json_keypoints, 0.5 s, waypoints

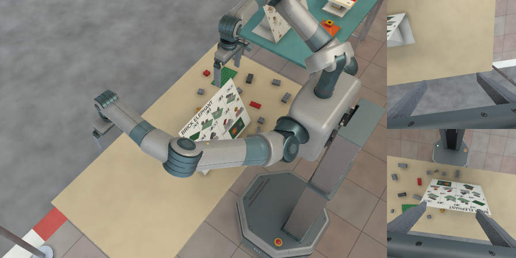R 436 75 514, 0 0 -100, 0 100 0, 128. L 645 567 456, 21 0 -98, 0 100 0, 128. Base. Camera -126 924 1658, 37 -40 -84, -78 -63 -4
{"right": {"points": [436.4, 75.7, 633.7, 436.1, 1.4, 513.8, 436.2, 149.4, 513.5]}, "left": {"points": [619.9, 566.6, 573.0, 645.2, 640.6, 455.7, 645.0, 492.6, 455.6]}, "base": [0.0, 0.0, 0.000]}

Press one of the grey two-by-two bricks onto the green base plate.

{"right": {"points": [418.4, 39.5, 556.1, 418.2, 4.7, 436.2, 418.2, 74.0, 436.1]}, "left": {"points": [620.9, 567.3, 572.6, 645.3, 641.7, 455.4, 645.2, 493.7, 454.9]}, "base": [-0.1, 0.1, 0.000]}
